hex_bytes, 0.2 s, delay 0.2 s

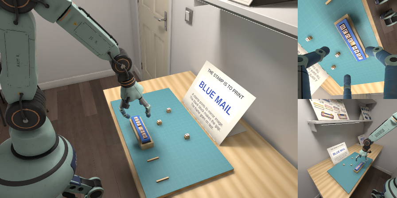R -62 591 713, 20 98 7, -76 11 64, 85, tips 0 -51 147, 44 25 147, -44 25 146. Base. Camera 755, -2 60 80, 100 3 0

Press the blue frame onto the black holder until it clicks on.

7FA7F97BA8107D1803658800800800800800800800800800800800800
